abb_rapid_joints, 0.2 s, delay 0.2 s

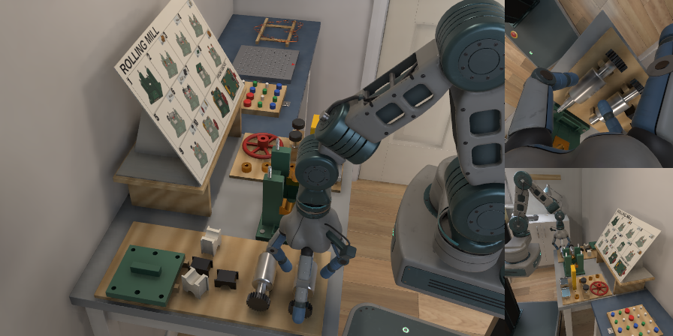R joints -92 78 10 137 0 34 3, 312 231 64, 0 0 -100, 98 20 0, 53, tips 0 -36 158, 124 0 138, 0 36 157, -124 0 138. Torso joints 590. Base. Camera 156 875 849, 30 -71 -63, -92 -39 0
MoveAbsJ [-92.2,78.2,9.5,137.0,-0.1,33.5,2.7], vmax, fine, tool0;
g_MoveTo 53.3;
Set_thumb [0.0,-36.1,157.7];
Set_index [124.4,0.0,137.5];
Set_middle [0.0,36.2,157.4];
Set_ring [-124.2,0.0,137.7];
Set_torso [590.3];
Set_base [0.0,0.0,0.0];

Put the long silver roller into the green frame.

MoveAbsJ [-95.1,81.3,16.7,135.8,-0.1,27.6,2.4], vmax, fine, tool0;
g_MoveTo 54.2;
Set_thumb [0.0,-36.9,158.0];
Set_index [124.0,0.0,137.2];
Set_middle [0.0,36.9,157.6];
Set_ring [-123.9,0.0,137.3];
